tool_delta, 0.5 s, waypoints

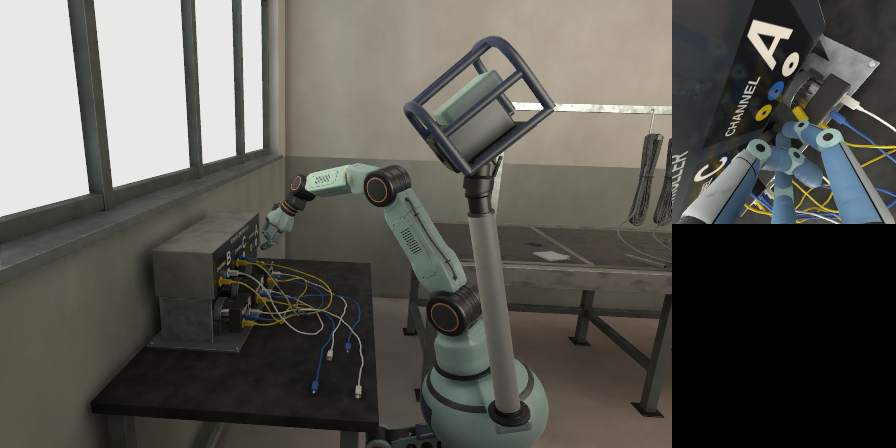R -241 425 1386, -56 83 3, 82 56 -5, 13, tips 0 28 102, 7 3 145, -7 3 145. Base. Camera 599, 1 24 97, 100 -3 0

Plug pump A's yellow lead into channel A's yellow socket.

R500490510500500500497t500500500i497499499m503499499
